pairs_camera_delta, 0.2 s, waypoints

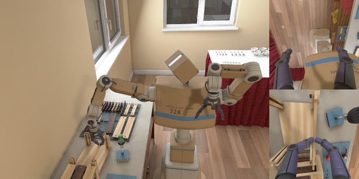R -244 378 1566, 14 81 57, 96 3 -28, 0, tips 0 -8 145, 0 9 145. L 439 164 1320, 6 86 51, -98 -3 17, 126, tips 0 75 146, 0 -74 147. Base. Camera 1271, -6 -86 -50

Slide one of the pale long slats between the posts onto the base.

R: position x=+1 y=+8 z=+5 rotation rx=+0.0 ry=-0.2 rz=-0.6 thumb thumb_x=+0 thumb_y=+25 thumb_z=-16 index index_x=+0 index_y=-38 index_z=-26 | L: position x=+0 y=+0 z=+1 rotation rx=+0.0 ry=+0.0 rz=+0.1 | base forward=-1 left=+0 turn_left=+0.0
